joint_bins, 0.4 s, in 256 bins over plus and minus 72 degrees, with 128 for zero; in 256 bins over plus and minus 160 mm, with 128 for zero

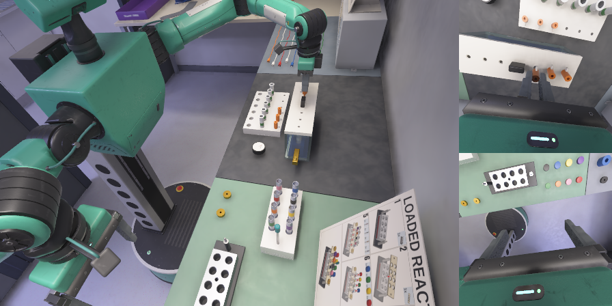R joints 11 95 18 119 -71 112 -147, 381 -480 321, 0 0 -100, 0 -100 0, 110. L joints 101 44 -96 92 -82 91 47, 634 250 197, 0 0 -100, 1 100 0, 14. Torso joints 630. Base. Camera 680 -546 748, -30 61 -74, 95 28 -15

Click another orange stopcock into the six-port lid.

128 128 128 128 128 128 128 255 126 129 127 130 126 125 130 0 128 128 128 128
